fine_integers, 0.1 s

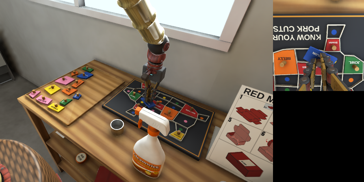R 684 39 949, 0 1 -100, -27 96 1, 10. Base. Camera 216 -310 1450, 57 54 -63, 72 -69 6
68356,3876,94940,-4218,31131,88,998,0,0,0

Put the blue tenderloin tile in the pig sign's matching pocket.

73665,60,94941,-7296,30470,-21,29,-7,-9,-1
